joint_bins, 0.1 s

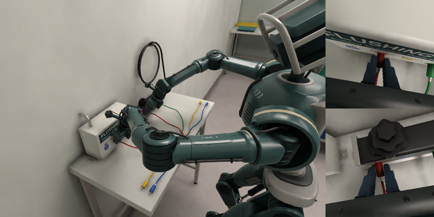R joints 96 12 -113 71 74 -57 69, 637 -47 908, 50 1 -86, 1 -100 -1, 18. L joints 93 38 -107 82 71 -56 53, 636 217 908, 49 0 -87, -1 -100 0, 14. Torso joints 377. Base. Camera 136 697 1508, 40 -74 -55, -88 -47 -1

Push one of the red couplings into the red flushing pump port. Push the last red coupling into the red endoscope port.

128 128 128 128 128 128 128 69 128 128 128 128 128 128 128 69 128 128 128 128
